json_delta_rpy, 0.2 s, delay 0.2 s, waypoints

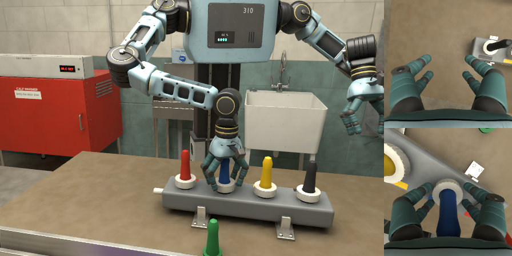R 425 -117 104, 0 0 -100, 15 -99 0, 55, tips 19 -36 130, 19 36 131, -19 36 131, -19 -36 130. L 481 260 251, 42 -4 -90, -22 -97 -6, 60, tips 19 38 131, 19 -38 131, -19 -38 131, -19 38 131. Base. Camera 1101 -337 493, -93 18 -32, 19 98 0

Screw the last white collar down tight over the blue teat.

{"right": {"position": {"x": -0.2, "y": 0.6, "z": 0.0}, "rotation": {"roll": 0.0, "pitch": 0.3, "yaw": -26.4}, "grip": 0.37, "thumb": {"thumb_x": -0.8, "thumb_y": 6.1, "thumb_z": 0.0}, "index": {"index_x": 0.0, "index_y": -8.4, "index_z": 0.1}, "middle": {"middle_x": 0.0, "middle_y": -5.4, "middle_z": 0.1}, "ring": {"ring_x": 0.0, "ring_y": 4.2, "ring_z": 0.2}}, "left": {"position": {"x": 0.4, "y": -0.6, "z": 0.0}, "rotation": {"roll": -0.2, "pitch": 0.0, "yaw": -0.7}, "thumb": {"thumb_x": 0.0, "thumb_y": -0.2, "thumb_z": 0.0}, "index": {"index_x": 0.0, "index_y": -0.3, "index_z": -0.1}, "middle": {"middle_x": 0.0, "middle_y": -0.9, "middle_z": -0.1}, "ring": {"ring_x": 0.0, "ring_y": 0.8, "ring_z": -0.3}}, "base": {"forward": -0.3, "left": 0.4, "turn_left": 0.0}}
